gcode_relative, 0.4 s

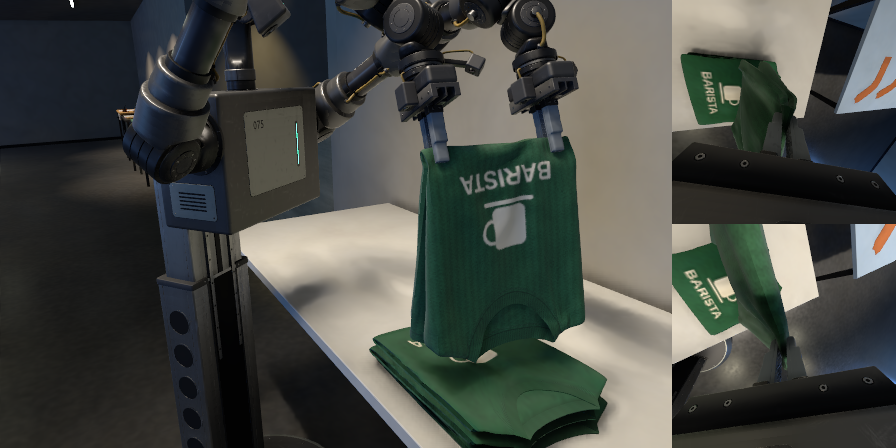R 537 -165 434, 28 -26 -92, 67 -64 38, 9. L 680 -13 434, 28 -27 -92, 67 -63 39, 8. Base. Camera 765 -910 555, -46 84 -28, 88 47 -4

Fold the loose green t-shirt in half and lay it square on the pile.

T1 G91 G1 X37.7 Y-27.0 Z-1.6 A-4.6 B-4.7 C1.9 S4.6
T2 G91 G1 X34.7 Y-23.3 Z-0.5 A-4.9 B-4.8 C1.5 S4.1
